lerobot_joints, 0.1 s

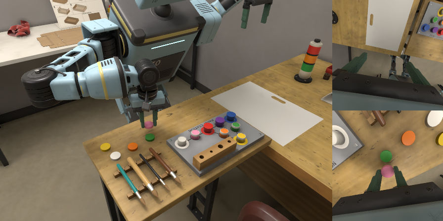R joints 121 58 -87 133 -88 93 -86, 385 -233 45, 0 -1 -100, -34 -94 1, 34. L joints 8 126 60 111 134 -103 52, 366 285 317, 0 0 -100, 0 -100 0, 110. Torso joints 358. Base. Camera 990 -564 610, -67 45 -59, 56 83 0
{"right_j1.pos": 120.6, "right_j2.pos": 57.9, "right_j3.pos": -87.2, "right_j4.pos": 132.5, "right_j5.pos": -88.1, "right_j6.pos": 92.9, "right_j7.pos": -85.6, "right_grip.pos": 31, "left_j1.pos": 8.5, "left_j2.pos": 126.4, "left_j3.pos": 59.8, "left_j4.pos": 111.3, "left_j5.pos": 134.0, "left_j6.pos": -102.9, "left_j7.pos": 52.3, "left_grip.pos": 100, "t1.pos": 357.7, "forward.pos": 0.0, "left.pos": 0.0, "turn_left.pos": 0.0}

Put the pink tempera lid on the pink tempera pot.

{"right_j1.pos": 121.3, "right_j2.pos": 48.7, "right_j3.pos": -85.9, "right_j4.pos": 123.1, "right_j5.pos": -87.2, "right_j6.pos": 94.2, "right_j7.pos": -85.6, "right_grip.pos": 22, "left_j1.pos": 8.5, "left_j2.pos": 126.3, "left_j3.pos": 59.8, "left_j4.pos": 111.4, "left_j5.pos": 134.0, "left_j6.pos": -102.9, "left_j7.pos": 52.3, "left_grip.pos": 100, "t1.pos": 357.6, "forward.pos": -0.1, "left.pos": 0.0, "turn_left.pos": 0.0}
